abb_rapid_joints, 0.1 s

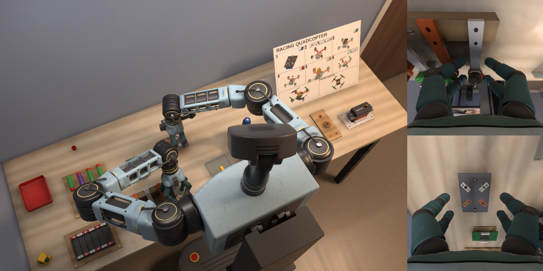R joints 83 0 -102 66 -92 76 68, 484 52 83, 0 0 -100, -100 1 0, 85, tips 19 -51 131, 19 50 131, -19 51 131, -19 -50 131. L joints 65 46 -97 118 -95 83 -18, 271 136 44, -39 0 -92, -1 -100 0, 31, tips 19 24 131, 19 -23 131, -19 -24 131, -19 24 131. Torso joints 733. Base. Camera -225 320 1477, 42 -24 -88, -44 -90 3
T_ROB_R: MoveAbsJ [82.7,0.1,-102.3,66.2,-92.0,76.0,68.0], vmax, fine, tool0;
T_ROB_R: g_MoveTo 85.4;
T_ROB_R: Set_thumb [18.6,-51.1,131.0];
T_ROB_R: Set_index [18.6,50.5,131.2];
T_ROB_R: Set_middle [-18.6,50.6,131.4];
T_ROB_R: Set_ring [-18.6,-50.4,131.2];
T_ROB_L: MoveAbsJ [65.4,45.9,-97.3,117.8,-95.2,83.1,-18.3], vmax, fine, tool0;
T_ROB_L: g_MoveTo 31.1;
T_ROB_L: Set_thumb [18.6,23.8,131.0];
T_ROB_L: Set_index [18.6,-23.5,131.3];
T_ROB_L: Set_middle [-18.6,-23.5,131.3];
T_ROB_L: Set_ring [-18.6,24.2,131.0];
Set_torso [732.9];
Set_base [0.0,0.0,0.0];

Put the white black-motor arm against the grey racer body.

T_ROB_R: g_MoveTo 85.2;
T_ROB_R: Set_thumb [18.6,-50.9,131.1];
T_ROB_R: Set_index [18.6,51.3,131.1];
T_ROB_R: Set_middle [-18.6,50.4,131.4];
T_ROB_R: Set_ring [-18.6,-50.6,131.2];
T_ROB_L: MoveAbsJ [65.4,45.9,-97.3,117.9,-95.2,83.1,-18.3], vmax, fine, tool0;
T_ROB_L: g_MoveTo 22.3;
T_ROB_L: Set_thumb [18.6,18.8,131.0];
T_ROB_L: Set_index [18.6,-18.5,131.3];
T_ROB_L: Set_middle [-18.6,-18.5,131.3];
T_ROB_L: Set_ring [-18.6,19.2,131.0];
Set_base [-0.3,0.1,0.0];
